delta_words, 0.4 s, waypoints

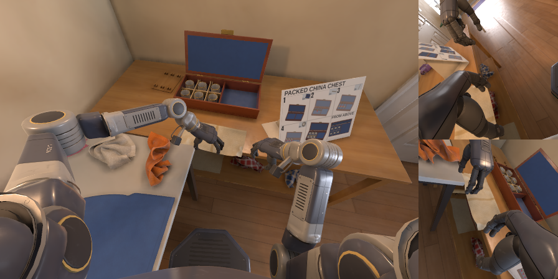R 195 549 289, 0 100 0, -52 -1 85, 46, tips 14 17 124, 24 77 125, 7 77 125, -10 40 66, -21 39 60. L -8 589 366, 0 100 0, -99 0 14, 78, tips 15 0 125, 24 -93 126, 7 -93 125, -10 -40 66, -21 -39 60. Base. Head 3 55. Camera 1481, 0 82 58, 100 0 0

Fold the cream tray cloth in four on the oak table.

R left 1 up 1 near 2 tipaway 0 open 1t500501500i500499500m500500500r500500500l500500500 L up 1 near 2 tipaway 0 open 1t500500500i500500500m500500500r500500500l500500500 B521496502
